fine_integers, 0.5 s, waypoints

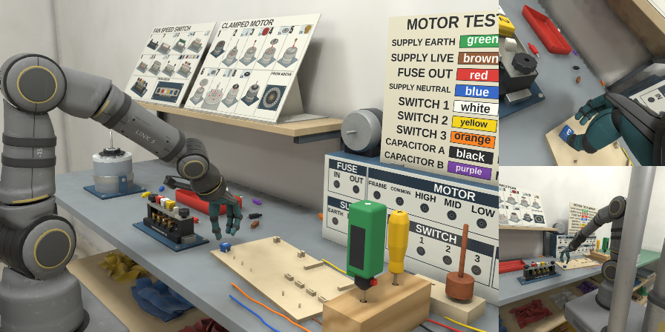R 452 2 54, 1 0 -100, 98 21 1, 25, tips 13 20 104, 20 58 105, 6 58 105. Base. Camera -135 -810 442, 61 76 -23, 78 -63 0
45194,179,5377,19702,24415,79,2538,1269,2026,10433,1981,5826,10525,575,5821,10516,0,0,0

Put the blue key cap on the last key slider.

45199,11,2612,19593,24567,-25,2536,1254,2083,10430,1978,5833,10523,573,5828,10513,-8,-9,1
